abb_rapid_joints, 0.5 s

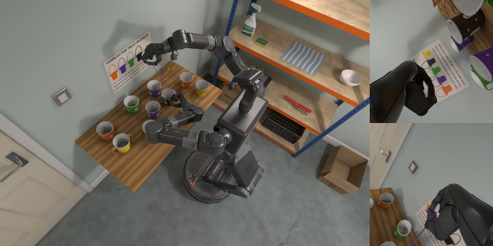R joints 127 1 -82 60 90 -66 32, 532 139 1349, 25 18 -95, 78 55 31, 0, tips 18 36 106, 19 54 108, 6 45 62, -10 43 56, -22 42 51. L joints 88 27 -109 137 -9 -103 17, 444 82 1052, 86 50 -12, -50 87 0, 0, tips 17 -40 106, 20 -49 107, 7 -45 63, -10 -43 56, -22 -42 51. Torso joints 304. Base. Camera -79 730 2143, 26 -45 -85, -80 -60 7
T_ROB_R: MoveAbsJ [127.1,1.5,-82.3,60.2,90.1,-65.6,32.2], vmax, fine, tool0;
T_ROB_R: g_MoveTo 0.0;
T_ROB_R: Set_thumb [17.5,36.0,106.4];
T_ROB_R: Set_index [18.8,53.9,108.3];
T_ROB_R: Set_middle [6.5,45.1,62.4];
T_ROB_R: Set_ring [-9.9,43.1,56.0];
T_ROB_R: Set_little [-22.1,41.7,51.0];
T_ROB_L: MoveAbsJ [87.7,27.5,-108.8,137.0,-9.4,-103.3,17.0], vmax, fine, tool0;
T_ROB_L: g_MoveTo 0.0;
T_ROB_L: Set_thumb [17.1,-40.2,106.3];
T_ROB_L: Set_index [19.5,-49.4,107.5];
T_ROB_L: Set_middle [6.7,-45.0,62.6];
T_ROB_L: Set_ring [-10.2,-42.6,56.2];
T_ROB_L: Set_little [-22.2,-42.2,51.0];
Set_torso [304.4];
Set_base [0.0,0.0,0.0];

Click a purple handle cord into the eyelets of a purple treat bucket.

T_ROB_R: g_MoveTo 0.2;
T_ROB_R: Set_thumb [19.5,49.0,99.4];
T_ROB_R: Set_index [22.5,39.0,96.5];
T_ROB_R: Set_ring [-10.0,43.3,55.8];
T_ROB_R: Set_little [-21.7,41.8,51.0];
T_ROB_L: Set_thumb [20.2,-57.3,94.3];
T_ROB_L: Set_index [23.6,-32.6,94.4];
T_ROB_L: Set_middle [6.6,-44.5,62.9];
T_ROB_L: Set_ring [-10.4,-42.9,56.9];
T_ROB_L: Set_little [-21.8,-42.3,51.0];
Set_base [0.1,-0.1,0.0];
